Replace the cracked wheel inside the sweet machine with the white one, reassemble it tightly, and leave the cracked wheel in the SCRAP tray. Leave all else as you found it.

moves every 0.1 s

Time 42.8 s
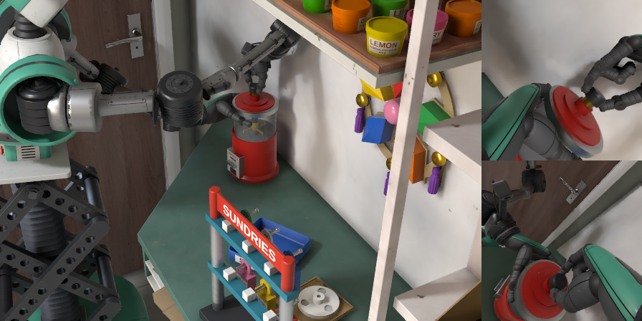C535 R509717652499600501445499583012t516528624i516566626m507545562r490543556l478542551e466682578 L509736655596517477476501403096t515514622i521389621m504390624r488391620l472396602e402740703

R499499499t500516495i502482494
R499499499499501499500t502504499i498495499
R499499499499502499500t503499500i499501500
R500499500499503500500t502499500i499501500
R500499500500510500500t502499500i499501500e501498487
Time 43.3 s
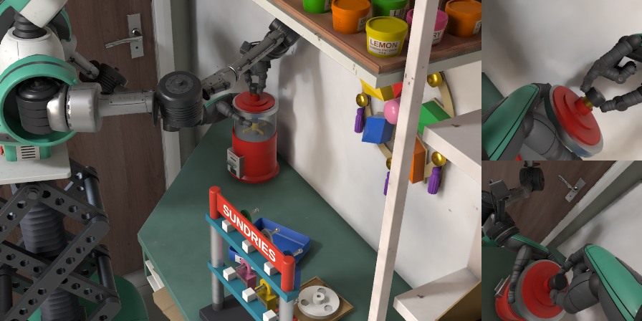C535 R509717652500600500447500585015t515526624i515568626m507545562r490543556l478542551e466682577 L509736655596517477476501403096t515514622i521389620m504390624r488390620l472395602e402740703

R500499500500529500500t501498500i499502500
R500499499500547500500t501494500i500506499m500499503r500499502l500499501
R499499499501555501500t500494500i500506499m500499506r500500504l500500503e494493447
R498498499502555500500t499497500i500503499m500500506r500499504l500499503
R498499500501553500500m500500506r500499503l501498506
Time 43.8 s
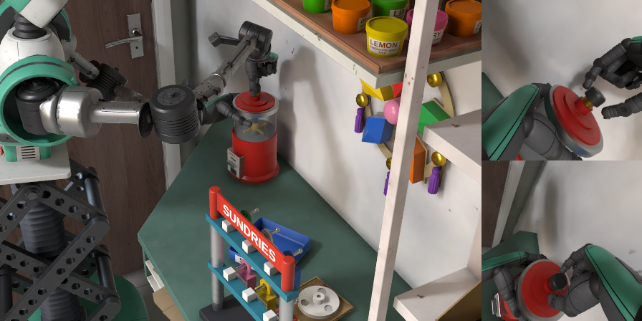C535 R509717652500600499526501596024t516520624i515574625m507544569r490542560l478541554e465679557 L509736655596517477476501403096t515514622i521389620m504390624r488390620l472395602e402740703

R498499501501551501500i500499500m500499505r500497504
R499500502501551501500m500499504r500498504l500500503
R499500501501553501500l500500502
R499500501500555501500r500500502
R500500501500557501500m500500501r500500502 Lt497470504i500510503l500502501
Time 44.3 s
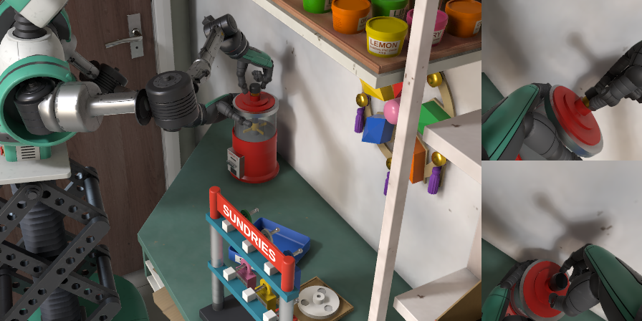C535 R509717652499600500589501546023t515520624i515573625m507543573r490540565l478539559e464671558 L509736655596517477476501403096t515514622i521389620m504390624r488390620l472395602e402740703

R500500501500559501500
R500500501499560501500e501491552
R499500501499560501500
R499500500499560501500
R498501500499547501500e494504547
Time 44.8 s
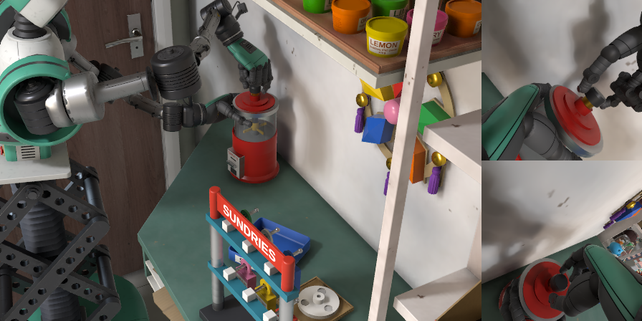C535 R510717652500600501580500440023t515520624i515573625m507543574r490540566l478539559e465668582 L509736655596517477476501403096t515514622i521389620m504390624r488390620l471395602e402740703

R498500500499525501500
hold
hold
hold
hold
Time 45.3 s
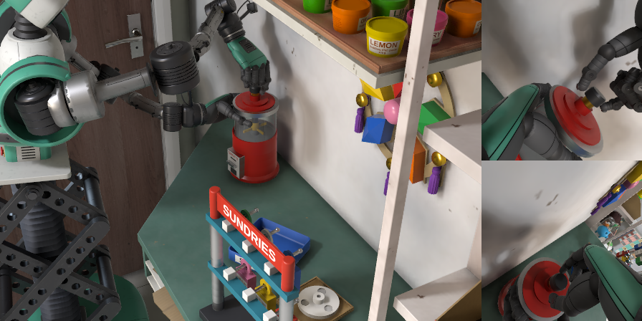C535 R509717652500600500572500431023t515520624i515573625m507543574r490540566l478539559e463669589 L509736655596517477476501403096t515514622i521389620m504390624r488390620l471395602e402740703

hold
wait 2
Rt500505500i500495500 Lt496471504i501509503m501513502r500507502
R499500501500499500500t500510500i501490500
R500500501500498500500t500504500i501497500l501500500
R500499500500498499500t500509498i501491498m500500498r500501498l501500498
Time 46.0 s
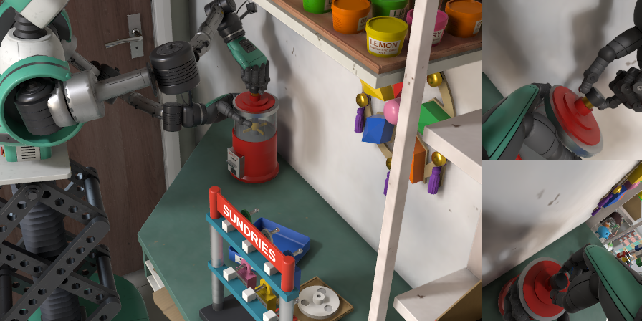C535 R509717652500600500573500432014t515527624i515569626m507543574r490540566l478539559e463669589 L509736655596517477476501403096t514514622i521389620m504390624r487390620l471395602e402740703

R499499500500486499500t501513496i502485496m500500497r500500497
R499499500500465499500t501515495i502484495m500500497r500500497l501500497
R500498500500448500500t501515496i502482495m500500497r500500497e505496450
R500498499500442500500m500500497r500500497l501500498
R499498500500441499500m500500497r500500497l500500498e500504448
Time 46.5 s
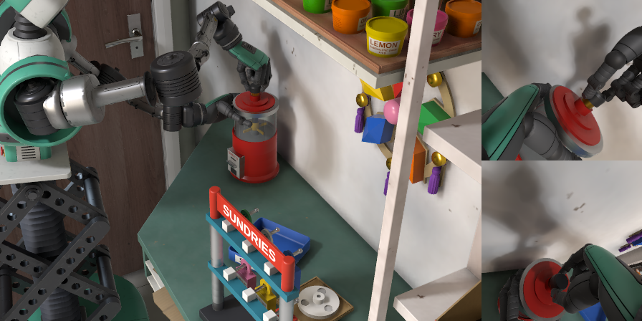C535 R509718652500600500599500487011t515529624i515566625m507543569r490540562l479540556e465668572 L509736655596517477476501403096t514514622i521389620m504390624r487390620l471395602e402740703

R499498500500441499500t502516495m500500497r500500497l500500498
R499497500500442499500e496510460
R499497500501444499500m500500497r500501498l500501498
R499497500501446499500
R500497500501448500500
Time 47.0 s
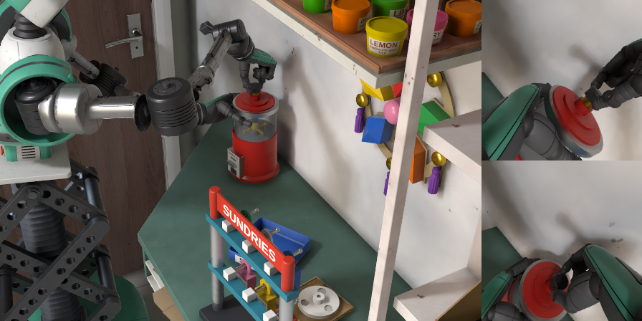C535 R509718652500600499572500570011t515529624i515567625m507544565r490540558l479540553e464674554 L509736655596517477476500403096t514514622i521389620m504390624r487390620l471395602e402740703

R500497500500449499500t501515496m500501498r500501498l500501499
R500497500500447499500
R500498501500445499500
R500498500500443499500t500516495r499502499l500501499e506506546 Lt497471504i500508503m501514502l501503502
R499498500500444499500
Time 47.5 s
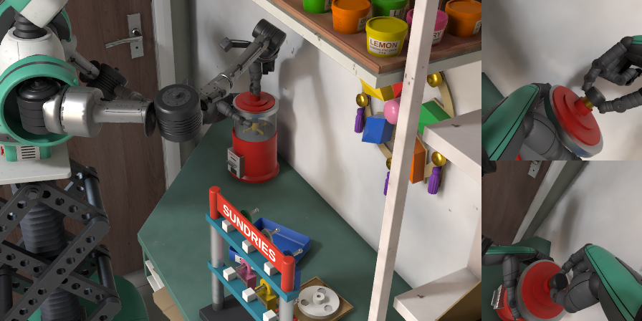C535 R509718652500600500487500599012t516528624i515566625m507544563r490541556l478542551e466682566 L509736655596517477476500403096t514514622i521389620m504390624r487390620l471395602e402740703

R498498500500461499500
R498498501500482500500
hold
hold
R499498500499501499500t500514496i502487496
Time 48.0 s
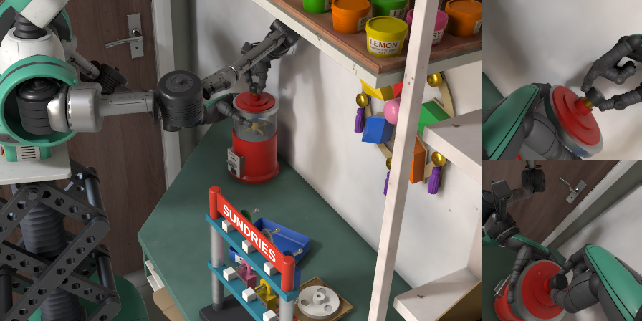C535 R509717652500600501445499583012t515528624i515566625m507544563r490543556l478542551e466682578 L509736655596517477476500403096t514514622i521388620m504390624r487390620l472395602e402740703

R500498500499502500500t500505499i501495499
R500498500500503500500t500499500i500501500
R499498500500506500500t500499500i500501500
R500499499500524500500t500499500i500502500
R500499499500544500500t500499500i500502500e499498450 Lt498472504l500504502
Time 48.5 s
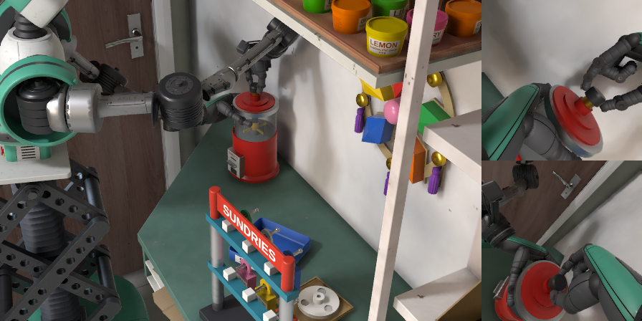C535 R509717653500600500458500591015t515525624i515568625m507544563r490543556l478542551e467682573 L509736655596517476476500403096t514514622i521388620m504390624r487390620l472395602e402740703

R499499498500555500500t501496500i500504500m500500501r500500501l500499501 L499499500500500501500
R498499499501555500500t500496500i500504500m500499505r500498504l501498503
R498499500502553501500t500497500m500500506r500499503l501498506 Ll500502501
R498500501502551501500m499500506r500499506l500499503
R499500501501552501500m499500506r500499505l501498503
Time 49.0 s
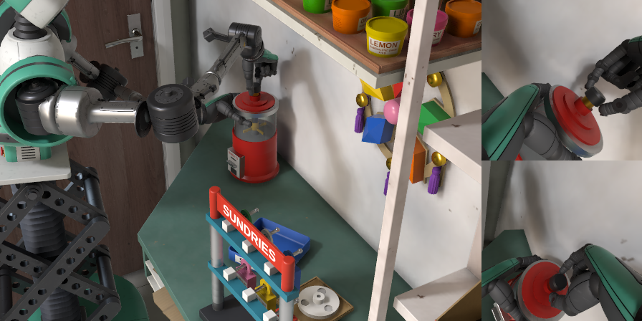C535 R509717652500600500548500588022t515522624i515573625m507544569r490541560l478540555e464676554 L509736655596518476476500403096t514514622i521388620m504390624r487390620l471396602e402740704

R499500501500553501500r500500504l501499503
R499500501500554501500r500500502l501499503
R500500501500556501500m500500502r500500502
R500500501500559500500l500500501e503487543
R500500500499560500500m500500501
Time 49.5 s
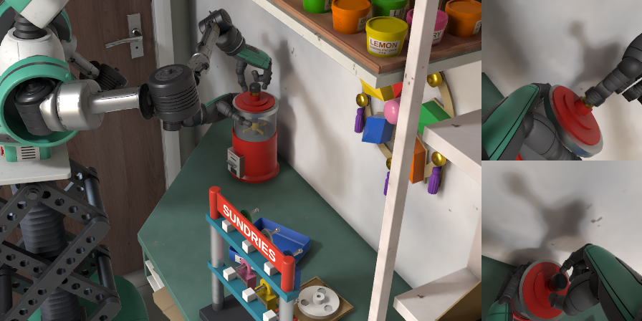C535 R509717652500600501599500512022t515521624i515573625m506543574r490541565l479539559e465669565 L509736655596518477476500403096t514514622i521388620m504389624r487390620l471396602e402740703

R500500500499560501500
R499502500499560502500e495500557
R498501500499551501500
R498499500499530500500
hold
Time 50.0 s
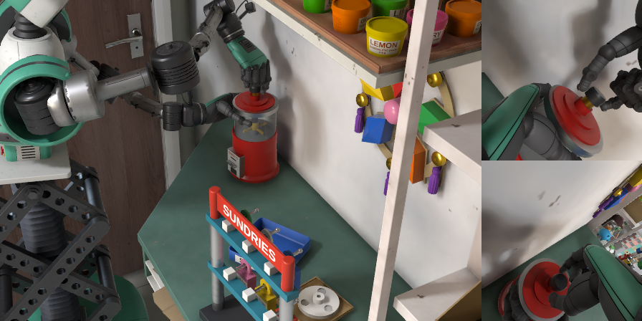C535 R509717652501600500574499433022t515521624i515573625m506543574r490541566l478539559e463668589 L509736655596518476476500403096t514514622i521388620m504389624r487390620l471396602e402740703

R499500499500502501500
Lt498473504i501508503m500515502r500508502l501502501
hold
hold
Rt500505500i500495500
R500500500500499500500i500490500
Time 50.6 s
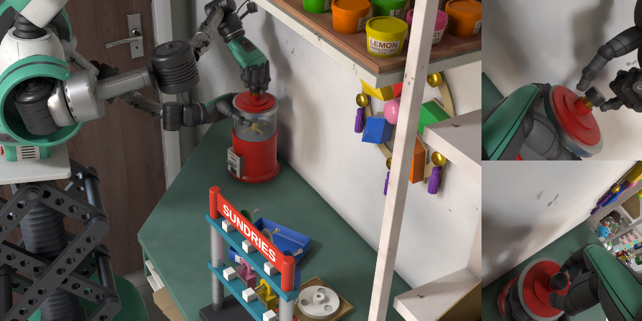C535 R509717652500600500572500430020t515522624i515572625m506543574r490541566l478539559e463669589 L509736655596518476476500403096t514514622i521388620m504390624r487390620l472396602e402740703

R501500500500498500500i500495500
R501500500500497500500t500504500i500500499
R500499500500487500500t500502500i501495499
R500499500500467499500t500509498i501487498m500500498r500500499l501501499
R500499499500450499500t501512497i502484497m500500497r500500497l501500497e505494451
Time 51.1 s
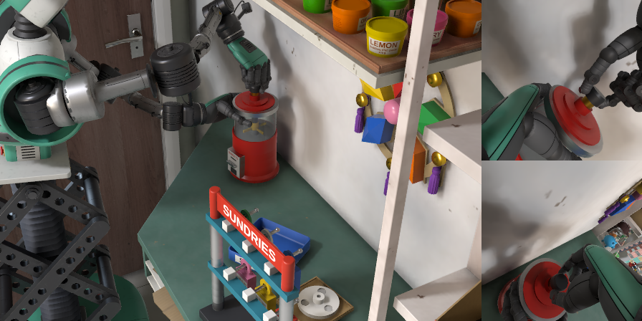C535 R509717653500600500580500440015t515526625i515568625m506543574r490541565l478539559e464668583 L509736655596518476476500403096t514514622i521388620m504390624r487390620l472396602e402740703

R499499499500442499500t500507498i501490498m500500497l501500497 L500500499
R499498499500441500500t500509498i502489497m500500497r500500497
R499498500500441500500t500511497i502487496m500500497r500500497l501501498e498509451
R499498500500442499500t500513497i502485496m500500497l500501498
R499498499501444499500t500515496i502484495m500500497r500500497l500500498
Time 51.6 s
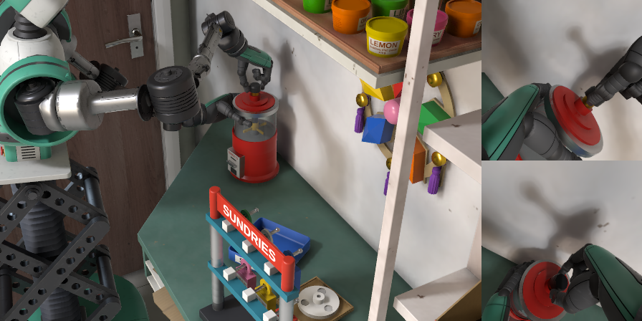C535 R509718653500600499589501545013t516526624i515567626m506543569r490541561l479540555e464670559 L509736655596518476476500403096t514514622i521388620m504390624r487390620l472396602e402740703

R500497499501446500500t500517495i503481494m500500497l500500498
R501497499501447500500m500500497r500501497l500501498 Lt498474504l499502501
R501498499501448499500m500500497l500501498
R501498500500447500500m500501498r500501498e504515518
R501498500500446500500
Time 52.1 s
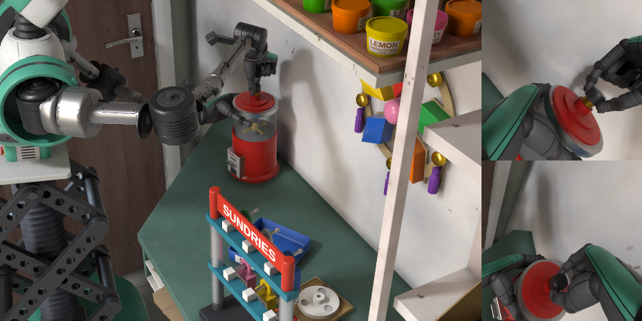C535 R509718652501600499517501598013t517527624i516567626m506544564r490541557l478541552e465680558 L509736655596518477476500403096t514514622i521388620m504390624r487390620l471396602e402740703

R501498500500443500500t499516495m500501499r500501499l500501499
R500499500500443500500
R499498500500459501500
R499498500500481501500
hold
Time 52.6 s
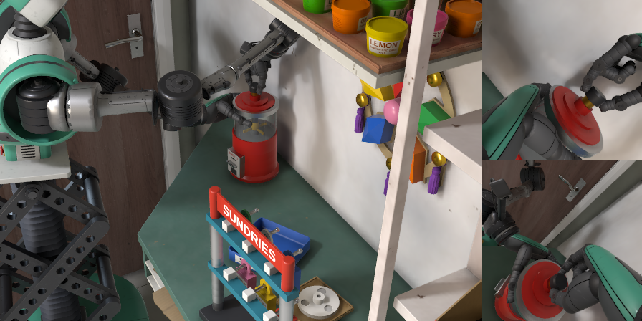C535 R509717653501600500446500584013t517527624i516567626m506545563r490542556l478542551e466682578 L509736655596518476476500403096t514514622i521388620m504390624r487390620l471396602e402740703

hold
R500498499500501501500t499514496i502483495r500501500
R500498500500502501500t500506499i501493499
R500499500500503500500t501500500i500501500r500499500
R500499500500506500500t500499500r500499500
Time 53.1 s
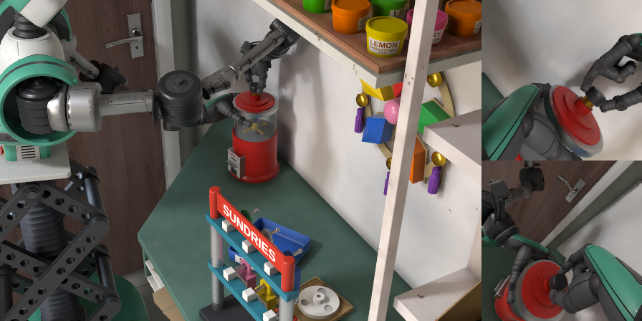C535 R509717652500600500447500585015t517526624i515568626m506545563r490543556l478542551e466682578 L509736655596518476476501403096t514514622i521388620m504390624r487390620l471396602e402740703

R500499499499524500500t500499500i500501500e501500470
R500498499500544500500t500498500i500501500
R499498499501554500500t500496500i500505500m500500501e495493444
R498498499501555501500t499496500m500499505r500498503l500499501
R498500501501553501500i500503499m500500506r500499506l501498505
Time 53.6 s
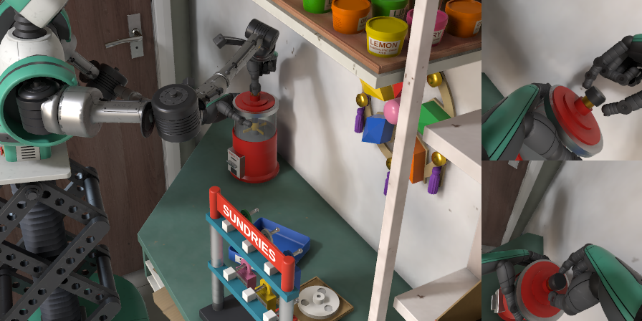C535 R510717652500600499513501599021t517522624i515573626m506544565r490541557l478541551e465679558 L509736655596518477476501403096t515514622i521388620m504390624r487390620l471396602e402740703

R498500502501552501500t499499500i500500499m500500506r500499505l500499504
R498500501501552500500m500500506l501499506
R499500500501553500500t499500500m500499505r500500502
R500500501501554501500l500499504 Li500507502m500516502l501502501
R500500502500556501500r500500502l500500502
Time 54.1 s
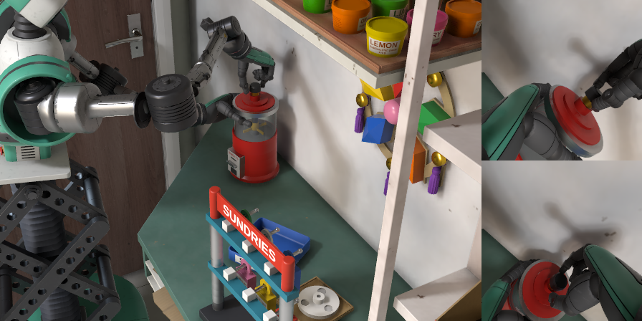C535 R509717652500600500587500550022t515521624i515573625m506543574r491540563l479539559e464671558 L509736655596518477476501403096t515514622i521388620m504390624r487390620l471396602e402740703

R500500501500558501500r500500502e503486542
R500501501499560501500
R500500500499560501500r500500502
R499501500499560501500
R499501500499551501500e493501550
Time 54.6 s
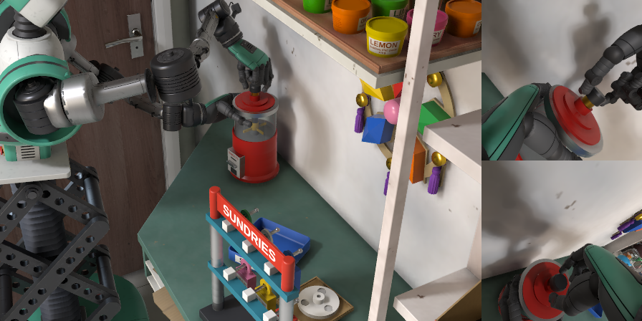C535 R510717652500600501588500452022t515521624i515573625m506543574r491540566l479539560e465668581 L509736655596518477476501403096t515514622i521389620m504390624r487390620l472396602e402740703

R498501500499530501500
hold
hold
hold
hold
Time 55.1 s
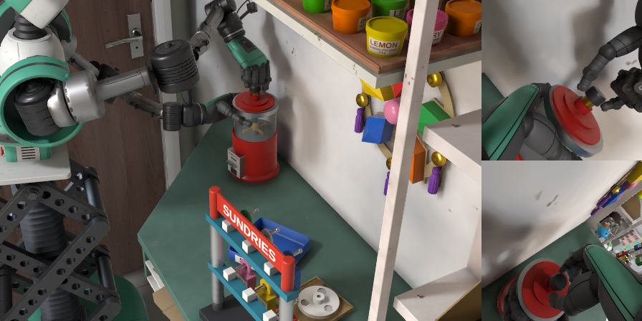C535 R509717652500600500572500431022t515521624i515573625m506543574r491540566l479539560e463668589 L509736655596518477476501403096t515514622i521389620m504390624r487390620l472396602e402741703

Rt500502500
R500500501t500505500i500494500 Lt497475504l500502501
R500500501500499500500i500490500
R500500501500498500500t500504500i500494500
R500499500500496500500t500504500i500501500
R500499500500479500500t500504500
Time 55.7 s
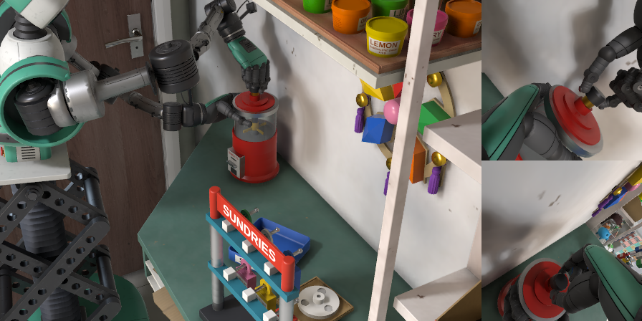C535 R509717652500600500573500432014t515526624i515568626m506543574r491540566l479539560e463668589 L509736655596518477476501403096t515514622i521389620m504390624r487390620l472396602e402741703

R500499500500459500500t500501500i500497500
R500499499500445499500t500507498i501489498m500500498r499500498l500500498
R499499499500441499500t500514495i502482495m500500497r500500497e502501444
R499499499500441499500t501518494i503481494m500500497r500500497l501500497
R499498499500441500500t500518494m500500497r500500497
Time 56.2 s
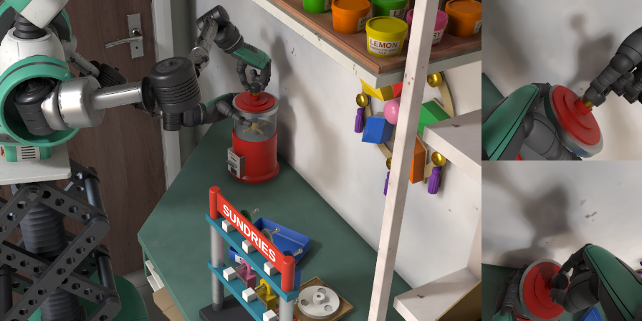C535 R509717653500600499599500514011t516529624i515567625m506543571r490540564l479539557e465669566 L509736655596518477476501403096t514514622i521389620m504390624r487390620l471396602e402740703

R500498499501442500500m500500497r500500497l501501498e497514463
R500497499501444500500t500517495i502481494m500500497r500500497l500500498
R501497499501447499500t501517495m500500497r500500497l500500498
R501498500501448499500
R501497499501448500500m500500497r500501497l500501498
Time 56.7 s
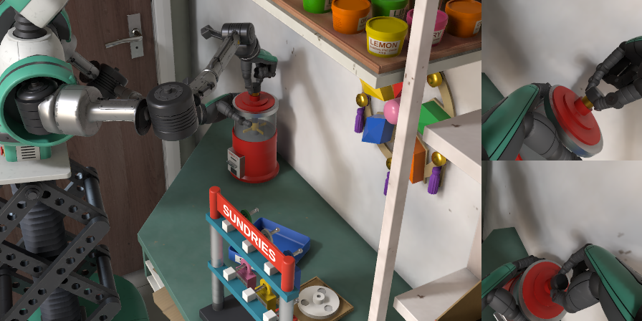C535 R509718652500600499545501589011t516528624i515566625m507544567r490540559l479540554e464677555 L509736655596518477476501403096t514514622i521389620m504390624r487390620l472396602e402740703

R501498500501447500500
R502498500501445500500e507510538
R501498500500442500500m500501498r499501499l500501498
R500498500500447500500
R500498501501468500500
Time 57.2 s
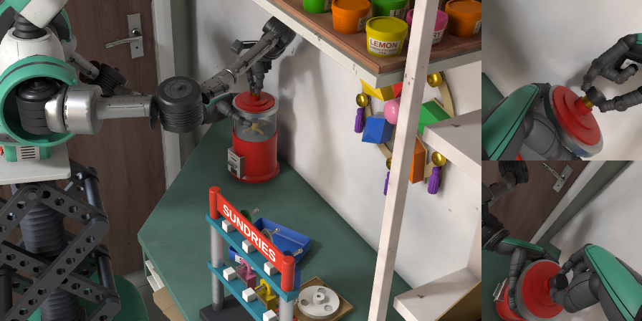C535 R509717652500600499454501589011t517528624i515566625m507544563r490542557l478541551e467682574 L509736655596518477476501403096t514514622i521389620m504390624r487390620l472396602e402740703

R500498501501488500500t498517495r500501499
hold
hold
R500500500
hold
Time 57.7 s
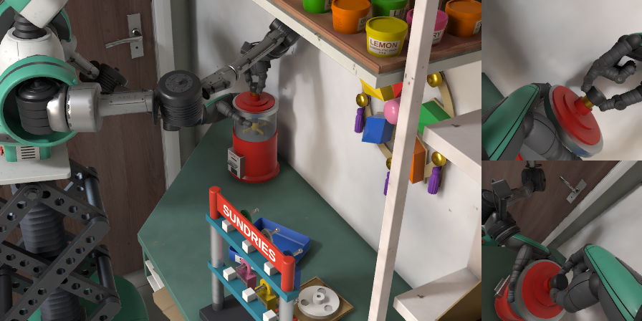C535 R509717652500600500445500583012t516528624i515566625m507545563r490542556l478541551e466682578 L509736655596518477476501403096t514514622i521389620m504390624r487390620l471396602e402740703

hold
hold
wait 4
R500499500500501500500t499515496i502484496r500501500
R500498501500502500500t500506499i501493499 Lm501517502r501509502l499502501
R500498501500502500500t500499500i500501500r500499500
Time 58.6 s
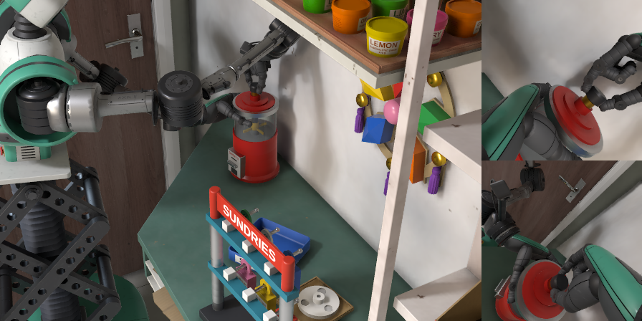C535 R509717652500600500446500584012t516528624i515566626m507544563r490543556l478541551e466682577 L509736655596518477476501403096t514514622i521389620m504390624r487390620l471396602e402740703

R500498500500506500500r500499500
R501499500500524500500t500499500i500502500
R500499499500544501500t500499500i500502500
R499499499501555501500t500496500i500504500m500500501e496495447
R498499499501557501500t500495500i500504500m500499505r500498503l501498502
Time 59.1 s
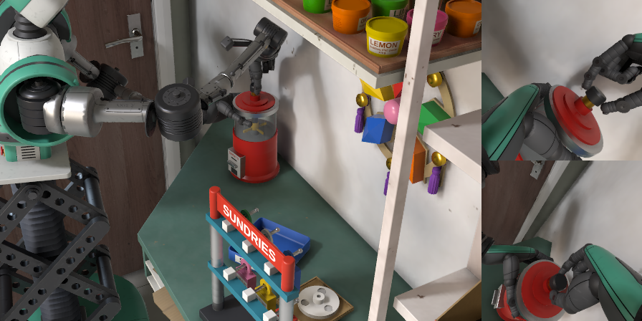C535 R510717652500600499495501600018t516524624i515570626m507544563r490542556l478541551e466682562 L509736655596518477476501403096t514514622i521389620m504390624r488390620l471396602e402740703

R498499500501554500500i500503500m500498507r500499506l500498505
R498499501501552500500m500499507r500499505l500499504
R499500501501552501500t499499500m500500506l500500503
R499500501501553501500r500500502e500479511 Lt497475504i500506502r500508502l501502501
R500500501500555501500r500500502l500500502
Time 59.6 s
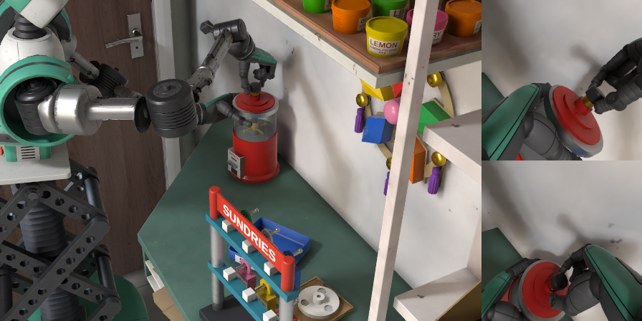C535 R509717652500600500577500564022t515521624i515573626m507543573r490540562l478540556e464673556 L509736655596518477476501403096t514514622i521389620m504390624r488390620l471396602e402740703

R500500501500557501500r500500502
R500500501500559501500m500501501r500500502l500500502e503487545
R500500501499559501500r500500502
R500499501499560500500r500500502l501500501
R499502500499560501500l501500501e495500559
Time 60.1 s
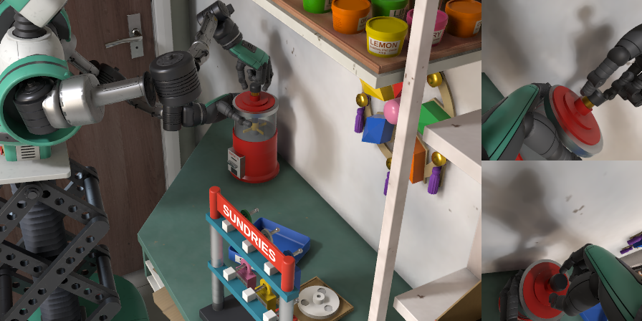C535 R510717652500600501595500469023t515520624i515573626m507544574r490540566l478539559e465668577 L509736655596518476476500403096t514514622i521389620m504390624r487390620l472396602e402740703

R499501500499549501500
R499500500499528501500
hold
R499500499
hold
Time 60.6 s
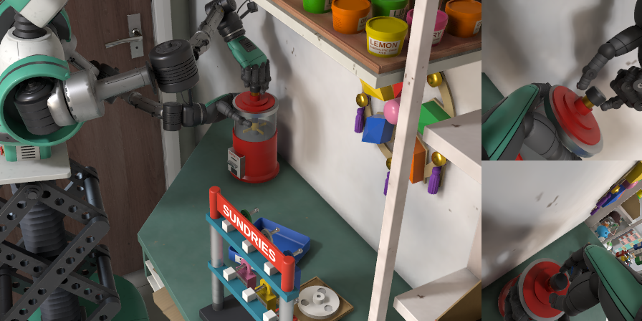C535 R509717652500600500572500430023t515520624i515573626m507544574r490540566l479539559e463668590 L509736655596518477476501403096t514514622i521389620m504390624r487390620l472396602e402740703

hold
Rt500503500i500497500
R500500500500499500500t500505500i500494500
R500500499500498500500t500505500i500494500
R500500499500498500500t500505500i500494500
R500500500500495500500t500504500i500499500
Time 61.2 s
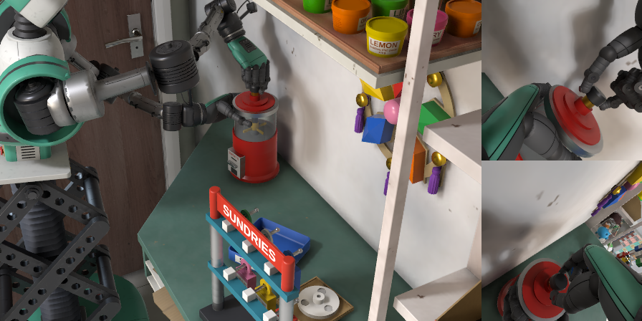C535 R509717652500600500573500432015t515525625i515568626m507544574r490540566l479539559e463668589 L509736655596518476476500403096t514514622i521389620m504390624r487390620l472396602e402740703

R499499501500477500500t500502499i500496499
R499499501500457500500t501508498i502489497m500500498r500500498l500500499
R500499499500444499500t501512497i503483495m500500497r500500497l500500497e505498447
R500499499500441499500t500505499i502489498m500500497r500500497 Lt498475504i501505502l500503502
R499498500500441499500t500505499i501491498m500500497r500500497l501500498e499506449
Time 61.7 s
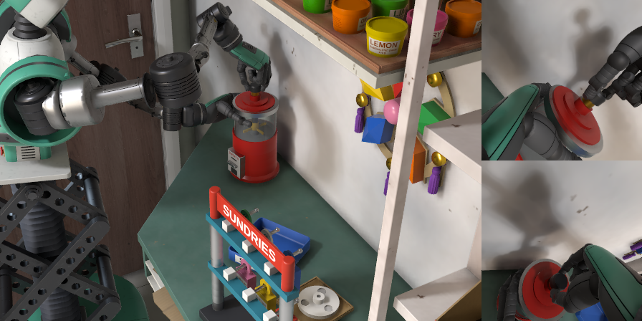C535 R510717652500600499599500486012t516528624i515567625m507544572r490540564l479539557e465668570 L509736655596518477476501403096t514514622i521389620m504390624r487390620l472396602e402740703

R499498500501442500500t500508498i501489497m500500497r500500497l501501498
R499498500501443500500t500510497i502487496m500500497r500500497l501501498 L500499500
R499498500501445500500t500512497i502484496m500500497r500500497l500500498e497514475
R500497500501447499500t501513497i503482495m500500497r500500497l500500498
R500497500501448499500t501515496i503480494m500500497l500500498
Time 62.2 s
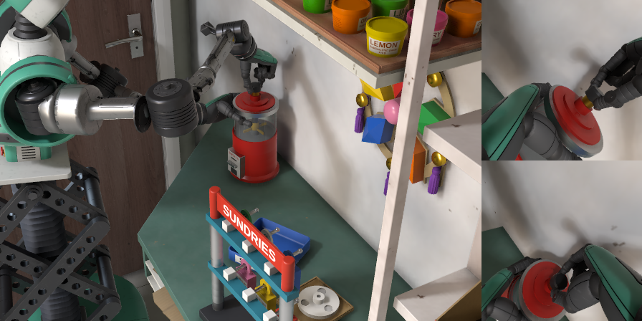C535 R509717652500600499559501581012t515528624i515567626m507544567r490540559l479540553e464674555 L509736655596518477476500403096t515514622i521388620m504390624r488390620l471396602e402740703

R500498500500448500500m500500497r500501498l500501498
R500498500500446500500m500500497
R500498500500444500500m500501498l500501499
R500499500500442499500r499501499
R499499500501450499500e502497555
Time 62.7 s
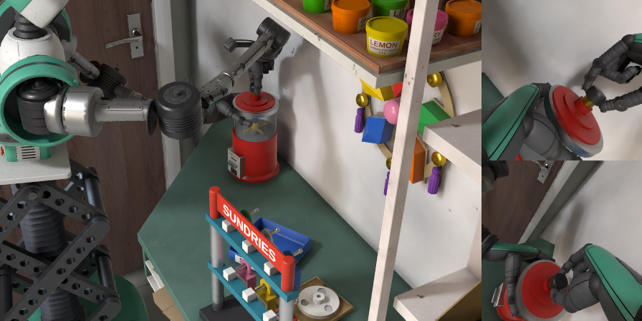C535 R509717652499600499478501598012t516528624i515566626m507545563r491541557l479541551e467682570 L509736655596518477476500403096t515514622i521388620m504390624r488390620l471396602e402740703

R498499500501470500500
Rt499516495r500501499
hold
hold
R500499499499501499500t501510497i502489497
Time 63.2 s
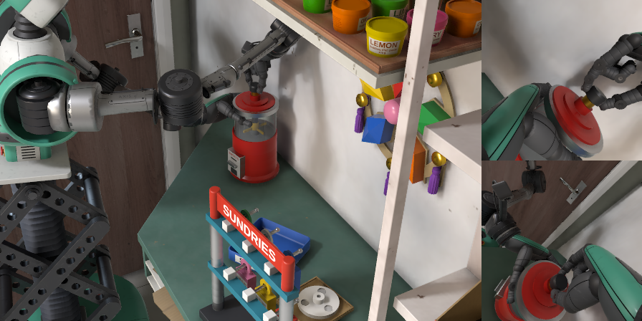C535 R509717652499600500444499583012t514528624i515566625m507545563r490542556l478542551e466681579 L509736655596518477476501403096t515514622i521388620m504390624r488390620l471396602e402740703

R500499499499502499500t500502500i500498500
R500499499500503500500t501499500i500501500
R500499499500507500500t500498500i500501500 Li500505502r500509503
R500499500500525500500t500498500i500501500
R500499500500544500500t500498500i500502500e499499450
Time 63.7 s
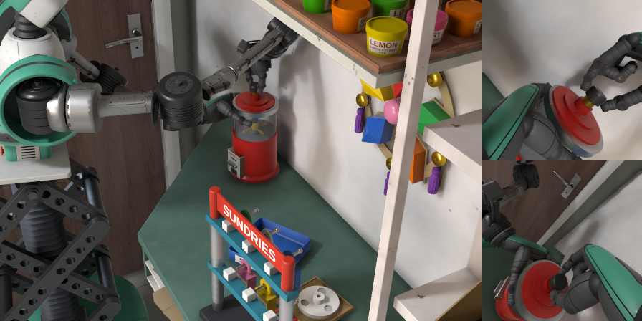C535 R509717653500600499458501591016t515525624i515568626m507545563r490542556l478542551e467682573 L509736655596518476476500403096t514514622i521388620m504390624r487390620l471396602e402740703

R500498499501554500500t500495500i500505499m500499503r500498502l500499501 Lt499476504m500517502r500511503
R499498499501555500500m500499506r500499504l500499503
R498499500502553500500m499500506l500499503
R498500501502552501500m499500506r500499506l501498506e494479482
R498500501501552501500m500500505r500499505l501499504
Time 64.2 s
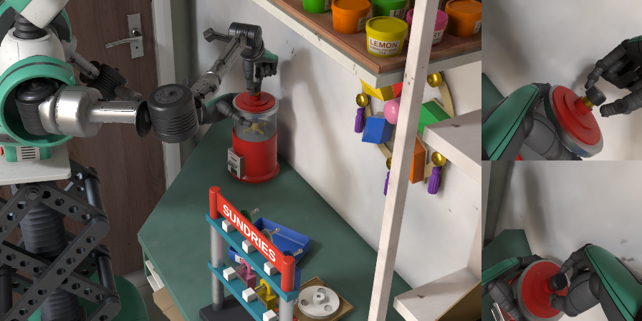C535 R509717652500600499539501592023t514520624i515573625m506544569r490541560l478540554e464676554 L509736655596518477476501403096t515514622i521388620m504390624r487390621l471396602e402740703

R499499501500552501500i500499500m500500502r500500504l500500503e500485509
R499500501500554501500m500500502r500500502l500500502
R500500501500557501500r500500502
R500500501500559500500m500500502e503486543
R500501501500560500500
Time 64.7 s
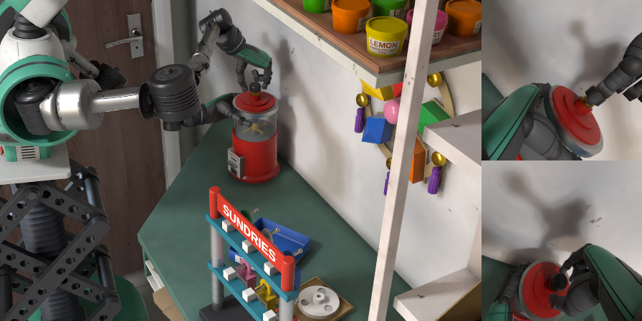C535 R509717652499600500599501512023t514520624i515573625m506544573r490540566l479539559e465669565 L509736655596518477476501403096t515514622i521388620m504390624r487390621l471396602e402740703

R500500501499560501500m500500501e498492556
R499501500499560502500
R499500500499551501500
R498501500499530501500
Lt498475504m501516502r501510503
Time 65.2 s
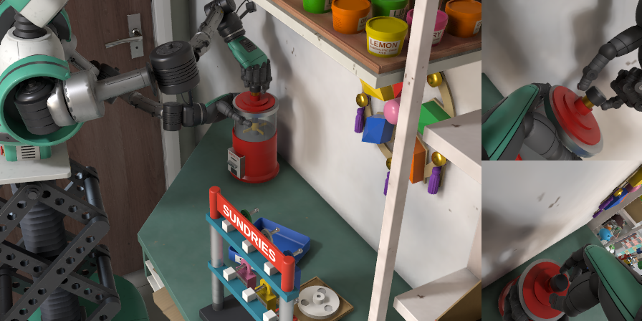C535 R510717653500600500573500432023t514520624i515573625m506544574r490540566l479539559e463668589 L509736655596518477476501403096t515514622i521388620m504390624r487391621l471396602e402740703

hold
hold
hold
Rt500501500 Lt497475504r501512503
R499500500500499500500t500507500i500494500
R499499500t500505500i500495500
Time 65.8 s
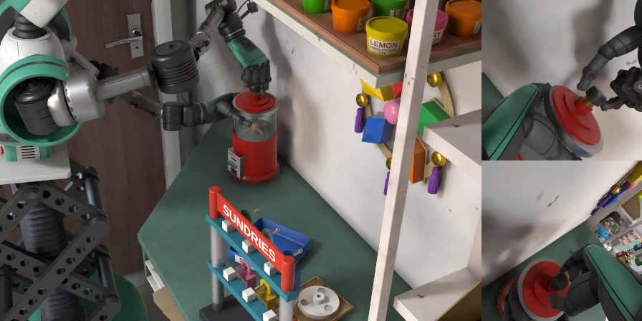C535 R509717652500600500572500431020t514522624i515572625m506544574r490540566l479539559e463669589 L509736655596518477476501403096t514514622i521388620m504390624r488390621l471396602e402740703

R500499500500498500500t501506499i501495499m500500499r500500499
R500499500500496500500t500502500i500498500m499500500r499500500
R500499500500479499500t500503500i500501500m500500501r500500501
R500499500500459499500i500497500m500500501r500501500e505494459
R499499499500445499500t501509498i501490498m500500497r500500497l500500498
